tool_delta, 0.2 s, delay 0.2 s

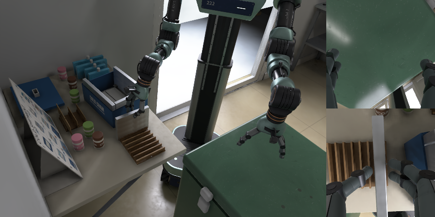R -80 816 893, -28 94 -19, -57 0 82, 25, tips 0 -22 145, 12 21 147, -12 21 146. L 404 720 632, 0 100 0, -96 0 27, 126, tips 0 75 145, 12 -74 147, -12 -74 147. Base. Camera 1806, 4 66 75, 100 -7 0

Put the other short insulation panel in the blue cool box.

R497500507500500500485t500505500i500491500m500492500 L500500500 B500500500
